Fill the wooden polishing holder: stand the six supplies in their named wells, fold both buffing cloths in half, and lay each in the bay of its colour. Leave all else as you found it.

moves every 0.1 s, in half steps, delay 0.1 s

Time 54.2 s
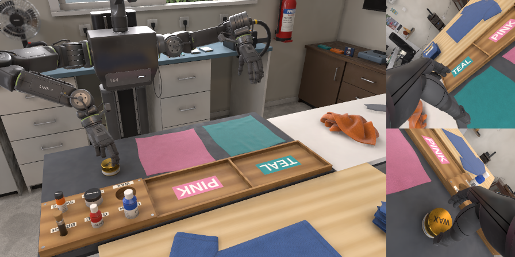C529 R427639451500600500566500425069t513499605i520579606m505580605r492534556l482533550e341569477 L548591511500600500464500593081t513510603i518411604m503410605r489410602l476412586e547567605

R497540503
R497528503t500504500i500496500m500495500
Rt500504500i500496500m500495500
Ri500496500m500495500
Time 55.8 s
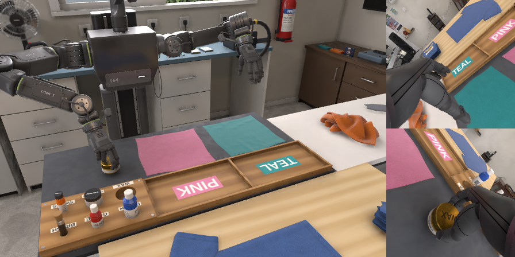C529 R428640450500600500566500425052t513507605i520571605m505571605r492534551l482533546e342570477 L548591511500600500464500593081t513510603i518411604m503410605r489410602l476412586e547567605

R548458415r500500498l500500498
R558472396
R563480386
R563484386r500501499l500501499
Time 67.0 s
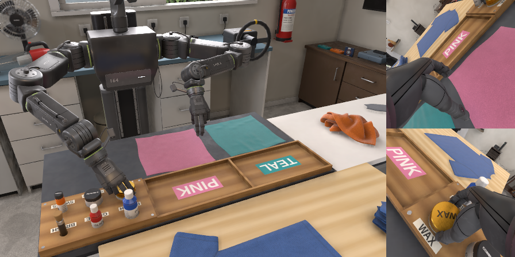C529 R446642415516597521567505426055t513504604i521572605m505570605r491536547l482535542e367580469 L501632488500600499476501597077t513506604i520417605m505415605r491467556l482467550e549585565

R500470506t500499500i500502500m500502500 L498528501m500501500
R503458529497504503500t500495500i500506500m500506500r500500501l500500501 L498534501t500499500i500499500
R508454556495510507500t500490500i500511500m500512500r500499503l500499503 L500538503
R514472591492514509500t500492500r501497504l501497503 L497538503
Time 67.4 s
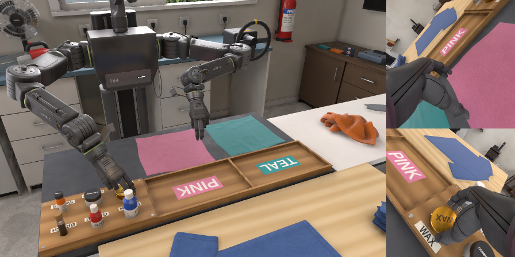C529 R447637418515597519565505424066t513499604i521578605m505576605r491536548l481535543e365575469 L500637488500600500476500597076t513505605i520417605m505416605r491467555l482467550e548587565

R517496616491518511500m500507500r500499504l500499503e491432508 L497536503
R519514631489520512500i499502500l501498503e502446506 L498534501
R521522637489522512500r500500502 L498532501
R521522637489522512500r500500502l501499502 L498530501
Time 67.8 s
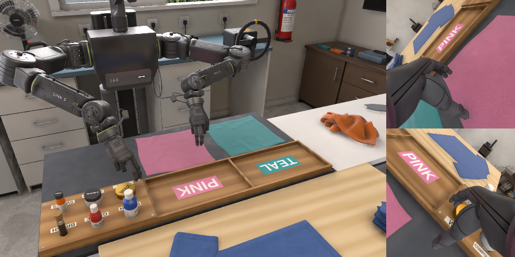C529 R450637438510599512556504417077t513494604i520584605m505583605r491534552l482532547e364566470 L500643488500600500476500597076t513505605i520417605m505416605r491467555l482467550e548590565

R521522637488524510500 L498526501
R521522637488524510500r500500502l500500501e563502494 L501520502
R522524634488524510500l500500501 L500516503
R520526622489520512500r500500502l500500501 L500514503
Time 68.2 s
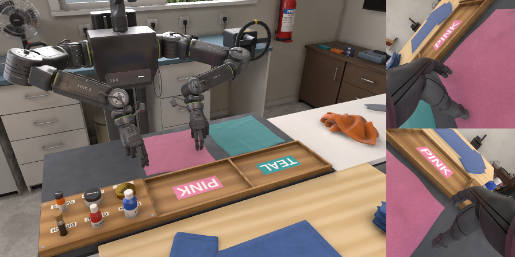C529 R453641460504600504544501410077t513494604i520584605m505583605r492534554l482532549e372566469 L500647488500600500476500597076t513505605i520417605m505416605r491467555l482467550e548592565

R517528604492516509500e591504502 L498512501
R511532569495510507500l500501501e575496505 L498510501
R504534536e548498504 L498508501
R500532513e524508501 L498508501
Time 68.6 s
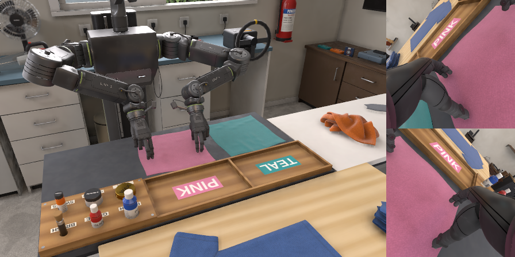C529 R456647473500600499538499407077t513494604i520584605m505583605r492534555l482533550e385566470 L500649488500600499476501597076t513505605i520417605m505416605r491467555l482467550e547593565

R497528503e513514500 L497508500
R497518500
hold
hold
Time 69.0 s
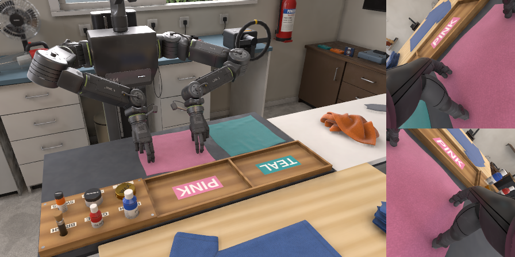C529 R456650473500600499538499407077t513494604i520584605m505583605r492534555l482533550e386568470 L500650488500600499476501597076t512505605i520417605m505416605r491467555l482467550e547593564

Rt500501500
Rm500501501
hold
Rt500503501m500498501 Lt500496501i500502501m501502501
R499504498t500510502i500496501m500494501r500500499l501500499 L499504498t500487502i500507501m500507500r500499499l500500499
R499506496t500520502i500491502m500490500r500500497l501500498 L499504496498500501500t501477501i500512501m500512500r500500497l501500498
R500506494500500500500t501529500i500487501m500485499 L500504494t501472500i499513501m500514499
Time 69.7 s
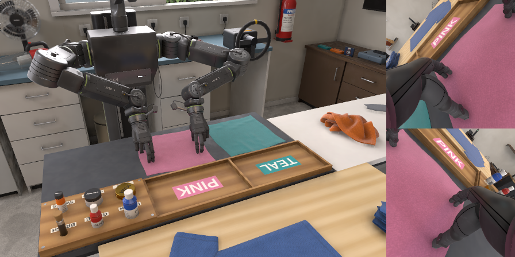C529 R456650473500600499538499407073t513497605i520582606m505582605r492534555l482533549e387568470 L500650488500600499476501597071t512503605i520420606m505418605r491466555l482467549e547593564

R500506494i499489501l500500498 L502506493t502473499i499511500m500512499r500500498l501500498
R501506492499500498500t501526498i499490500m500490499r500500498l500500498 L502506490t502474497i499509499m500508499r500500498l501500498
R502508487t502524496i500491499m500494499r500500498 L502508487497500500500t502476497i500507499m500506500r500500498
R502508487496500498500t502522496i500491499m500495500r500500498l501500498 L502508487496500498500t502476495i500508498m500507499r500500498l500500498
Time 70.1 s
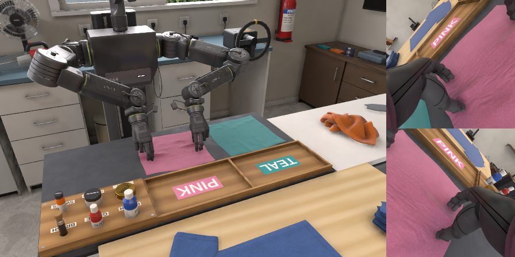C529 R456650473500600499538499407047t512510606i519571607m505567604r492534552l482533547e386568470 L500650487500600499476501597044t512490605i519433606m505433604r492467552l483467547e547593564

R502508487t502523495i500489498m500491499r500500498 L502506487t502480496i500508499m500508499r500500498l500500498
R502506490t501516496i500489498m500490499r500500498l500501498 L502506490495500497500t501503499i501495500m501496501r500500502l500500502
R502506493497500500500t500506498i500492498m500493499l500500499 L502506490t501509501i501492501m501492502l500500502
R499504496t499492502i500499500m500502501r500500502l500500501 L501506492t501511500
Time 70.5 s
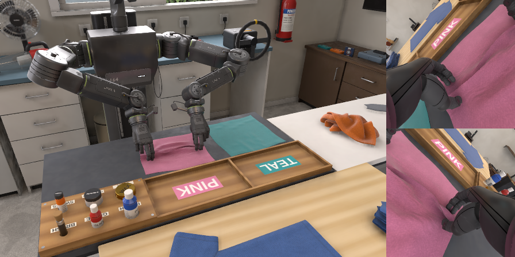C529 R457650471501600497537497407015t514532601i520562605m505557603r492534550l482534545e387568470 L501650486500600498476502597035t512484604i519437605m505436604r492467551l482467546e547593563

R500504497499500498500t499483504i500504501m500508502r500500504l500499505 L499506496497500500500t501506501i500499500m500499501r500500502l500500501
R500502497t499481503i500507501m500510502r500500503 L500506497496500501500r500500502l500500501
R499504496i500505501m500505501 L500506497t501499501i500500499m500501500r500499502l500500502
R499504496500500500500t499483502i501504500r500500502 L500506494t501488499i500504500m500504499r500499501
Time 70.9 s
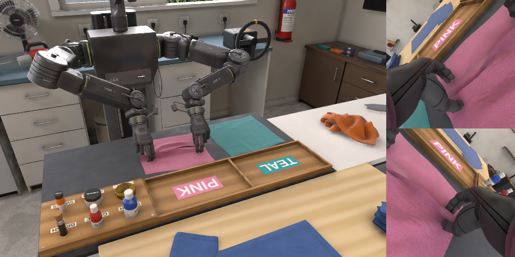C529 R457650470502600496537496407027t513525603i520564605m505564605r492534553l482533549e386569470 L501650484500600496476503597044t512490604i520433605m506433606r492467554l482467548e547594563

R500504497i500498500m500497500l500500501 L500508494t502477496i499509499m500509497r500499498l500499499
R500504497t499485502 L500508494497500497500t501500500i500502500m500502500r500500501l500500501
R502506496t499494502i500495500m500496500r500500501 L501508492i500504500m500504501
R500506494t500502501i500498500m500498500 L502508490496500498500t501493499m500501500r500500501
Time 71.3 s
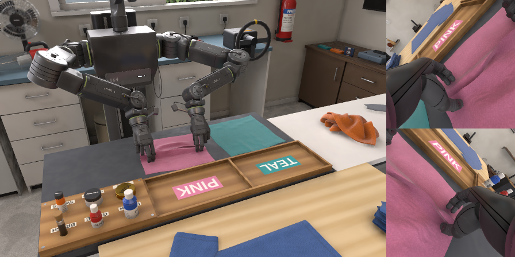C529 R457650469502600496537495407030t513521604i520563605m505562605r492534555l482533550e386569470 L501650484500600496476504597038t512488604i519438605m506438605r492466554l482467549e547594563

R500506494497500500500t501510498i500495499m500496499r500500498l501500498 L502508493t501497500i501501500m500501500r500500501
R499508493t502520494i499491498m500491497 L502508493t501494500i500504500m500504500
R501508492 L504508492t502491500i500503500m500503500r500500499l501500499
R501506489t502521493i499492498m500492497r500500498l501500498 L502508490t501498500i500501500m500501500r499500500l501500500
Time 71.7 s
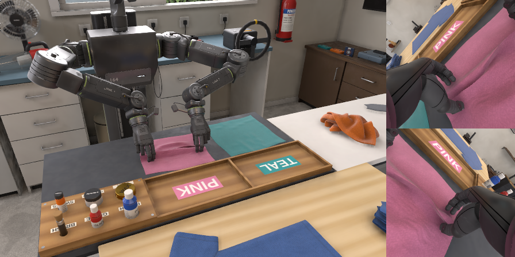C529 R458650468502600495537495407013t513530602i519556604m505556603r492534553l482533548e387569470 L501650483501600495476505597039t511492604i520441605m506440605r492466556l482467550e546594562

R502500493499500498500t501511497i499494499m500495499r500500498 L504506492496498498500t501497500i500504500m500505500r499500500
R500500494497500500500t501508497i499494499m500494499r500500498l500500498 L502506493493498498500t501497500i500504500r500500501
R500500494t501508497i499493499r500500498l500500498 L502506493t501497500
R502500493497500500500t501509496i500492498m499493498r500500498 L501506492i500505500m500505500
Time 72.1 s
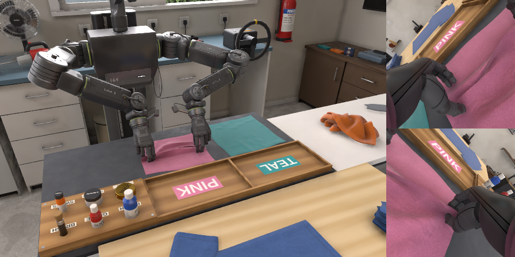C529 R458650467502600494537494407000t514540599i519552604m505551603r492534551l483533546e387569470 L502650481501600495475505597039t512497604i520445605m506445605r491466556l482467550e546594562

R501500492t501510496m499493498r500500498l500500498 L501506492t501496500i500505500m500505500
R501500492t501511495i499491497m499493497r500501498 L501506492t501496500i500505500m500505500
R501500492m500492497l500501499 L501506492t501497500i500505500m500505500
R502500493t501512495l500501499 L502504490i500505500m500505500
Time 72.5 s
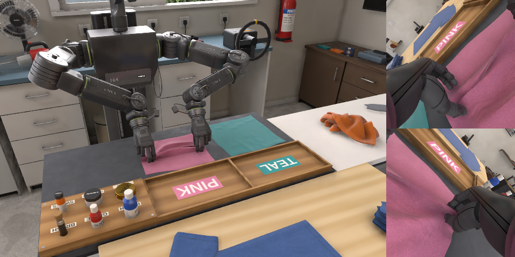C529 R458650466502600493537493408000t514540600i519551604m505550603r492534549l482533544e387569470 L502650481501600494475506597037t512500604i520450605m506451605r492466556l482467550e546594561

R500498494i499490497r499501499 L501504492t501497500i500505500m500505500
R500498497l500501499 Lt501497500i500505500m500505500
Rt501513494m499491496 Lt501498500i500505499m500505500
Ri499489496r500501499 L500502497i500506499m500505500
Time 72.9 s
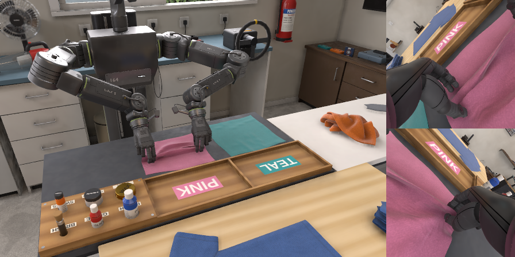C529 R459650465502600493537493407000t515540600i519552605m505550604r491535548l482534543e387569470 L502650480501600494475506597033t512502604i520456606m506457605r492466556l482467550e546594561

Rl500501499 Lt501498501i500505499m500505500
Lt501497501m500502500
Ri498488496 L499502498t501485501i498503499m499505497r500500498l500500499
R498498501 Lt501474500i497506497m498508494l500500498
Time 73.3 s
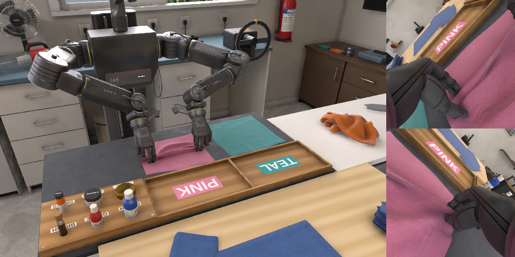C529 R459650465502600493537493407000t515540601i520552605m505550604r492536547l482535542e387569470 L502650479501600494475506597029t512504604i520461604m506462605r492466556l482467550e546594561

Lt502467498i497508496m498510493r500500497
Li498507496l501500498
Rm500491496 Lt503471493i498506496m499504498r500500498l501500498
Rt502518490i498486494m500489494 Lt503473491i497506497m499504498r500500498
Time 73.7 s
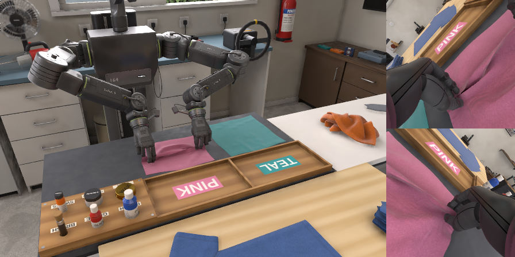C529 R459650465502600493537493407000t514540601i519552605m505549604r492536547l482535542e387569470 L502650479501600493475507597002t513484605i517469601m504470599r492466553l482467548e546594561

Rt502521487i498484493m499487493 Lt503470489i497507496m499506497r500500498l500500498
Rt502522487i498483493 Lt503471489r500500498l500500498
Rm499487493 Lt503469488r500500498
Lt503469487m499505496r500500498l500499498
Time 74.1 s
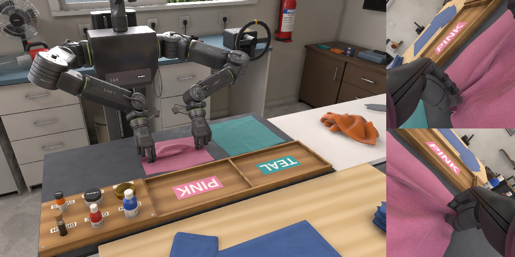C529 R459650465502600493537493407000t515540601i520552605m503548604r492536547l482535542e387569470 L502650479501600493475507597000t513481604i517469601m504472599r492466551l482467545e546594561

Rt502522487m501487493 Lr500500498
Lt503469487r500499498
Ll500499499
Rt501523486 Lt503469487
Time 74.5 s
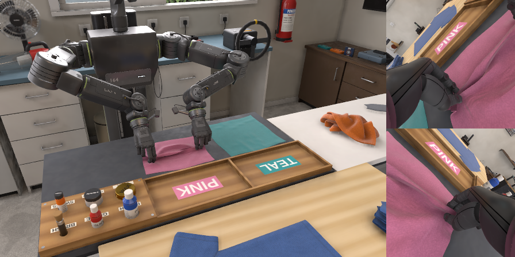C529 R459650465502600493537493407000t516540601i520552605m507548604r492536547l482535542e387569470 L502650479501600493475507597000t513480604i517469601m504471599r492466548l482466543e546594561

Lr500499499
Ll500499499
hold
Lr499499499
Ri497482492
hold
hold
Ri495482493 L500500500
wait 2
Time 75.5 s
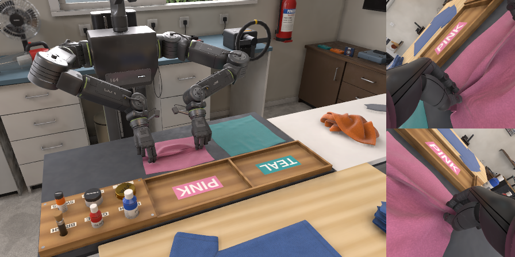C529 R459650465502600493537493407000t516540601i520552605m507548604r492536547l482535542e387569470 L502650479501600493475507597000t513480604i517469601m504471599r491464547l482465542e546594561

Ri498481492 L497498500
Rm497487493
hold
hold
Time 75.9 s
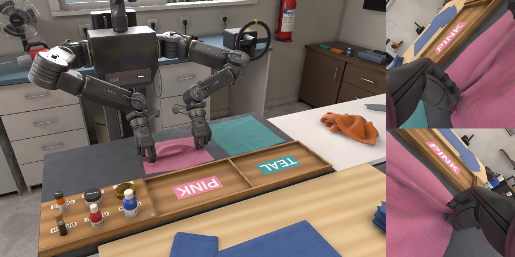C529 R459650465502600493537493407000t516540601i522552606m504548604r492536547l482535542e387569470 L502650479501600493475507597000t513480604i517469601m504471599r491464547l482465542e546594561

Ri495483493
Rt502520488m502494497
hold
R497498500t501519489 L498498501t503470488
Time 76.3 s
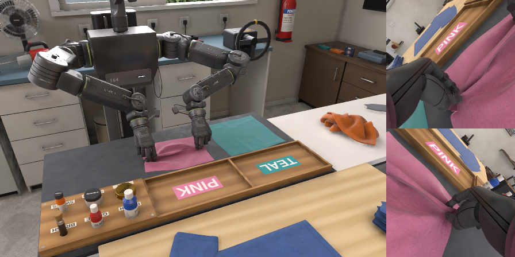C529 R459650465502600493537493407000t516544600i523551605m504542601r492536547l482535542e387569470 L502650479501600493475507597000t513480604i517469601m504471599r491464547l482465542e546594561

R497494500t500518490 L498494501t502472489i497506496m499504497
R498486501t499516491i494484494m499493497e498486501 L498486501t502474491m499504498
R498474501e497478503 L498474501t502475491i498505497m499503498
R498460501t499515492e493470504 L498460501
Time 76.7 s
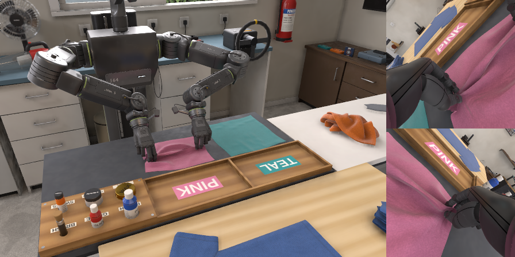C529 R459649465502600493537493407000t517544600i524552606m506543602r492536547l482535542e386567470 L502649479501600493475507597000t513480604i517468601m504471600r491464547l482465542e546594561

R498446501e488464505 L498448501t502476492m500503498
R498438501t499514492i494484494m499494497e487460506 L498442501t502477492
R497446503 L498446501m500503499
R498458501 L498458501t501477493
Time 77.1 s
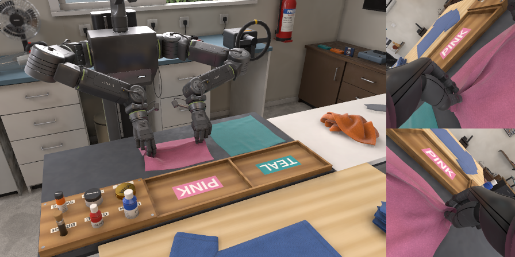C529 R459640465502600493537493407000t517544601i523552606m505543603r492536547l482535542e384561471 L502640479501600493475507597000t514480604i517468601m504471600r491464547l482465542e547590561

R498476501 L498474501
R498488501 Lt501478493
Li498505497
hold
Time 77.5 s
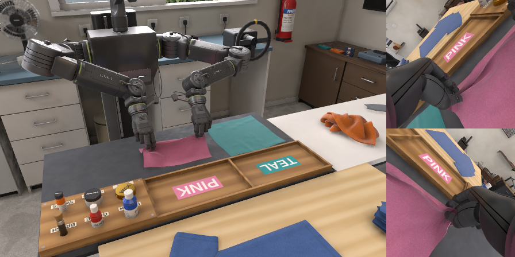C529 R459636465502600493537493407000t516544601i522552606m504543602r492536547l482535542e384559471 L502636479501600493475507597000t514480604i517468601m504471600r491464547l482465542e547589561

Rt500514493
hold
R499490498t499512494i495485495m500495498 L499490498t501480494i498504498m500501499
R502476493499498498500t499510495m500495498 L502478493499500498500t501481494i499503498
R506448485497496497500i496485495 L506450482496498498500t500482495i499503499e498478488
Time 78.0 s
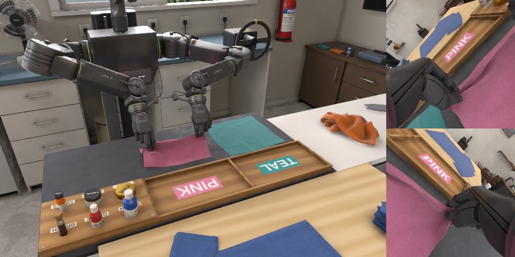C529 R459635464502600493537493408000t516544601i522553607m504543603r492536547l482535542e383559471 L503635479501600493475507597000t514480604i517468601m504470600r491464547l482465542e547588561

R511418475495494497500t499509495m500496498 L511422470495496497500t500483495i499502499m500501500e499466483
R516394463493494498500 L516396457493494498500t500484495e495454473
R519380455492492496500e481444521 L520384446492492496500e491450468
R528392437488494495500t499509496i496486495e487458516 L529394429486492496500t500485496m500501500e487446463
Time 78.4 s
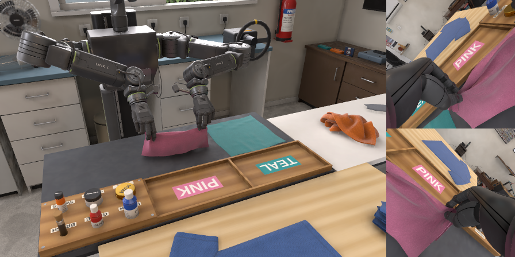C529 R462620459504599490541489409000t516544601i522553607m504542603r492536547l482535542e380551474 L505621472503599489473511596000t515480604i517467602m504470601r491464547l482465542e547582558

R535416415482494491500t499508496e504476507 L537416408482494494500e484458459
R544452394478498490500e520504499 L544450392476498494500m500501500e480480454
R548480381477498488500e532526491 L548476381474500491500t500486496e477510448
R550498374476500487500e541540489 L551494375472500492500
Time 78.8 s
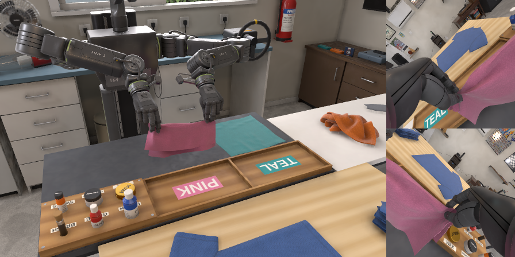C529 R469609443509598480542478412000t516544601i522553607m504542603r492536547l482535542e382549474 L512610455506597479471522593000t515480604i517467602m504469601r491464547l482465542e544577550

R550506371474500488500e548548488 L550502374471500491500
R550508371473500486500e555554490 L550504374471500491500
R549508372473500486500e562560492 L550504374471500491500
R546510377473500486500e566562497 L548506381473500489500
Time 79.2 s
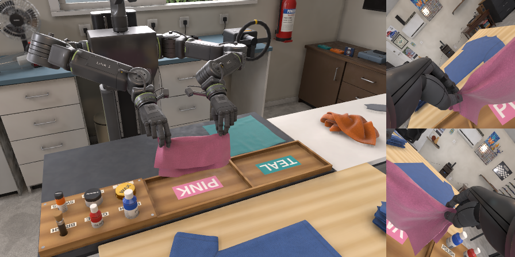C529 R478610421516593467540463416000t516544601i522553607m504542603r492536547l482535542e390557473 L521610433511593464472537589000t515480604i517467602m504469601r491464547l482465542e538580540

R542512386474500488500 L545508389474500491500
R534524413478500490500 L535520415478500493500
R521538448 L521536448
R507552481 L509548479
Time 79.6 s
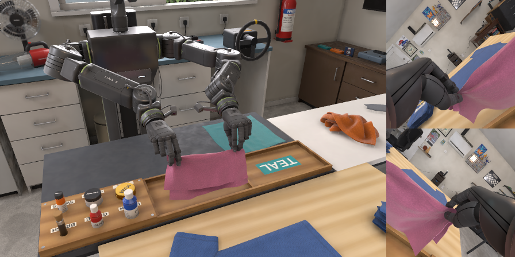C529 R485613404520588457538452421000t516544601i522553606m504542603r492536547l482535542e399566473 L528612417514587454474548584000t515480604i517467602m504469601r491464547l482465542e531584531

R500560500496500498500 L500552500
R495564510 L495548510
R495564512 L492540512
R492564515 L490538516499500498500
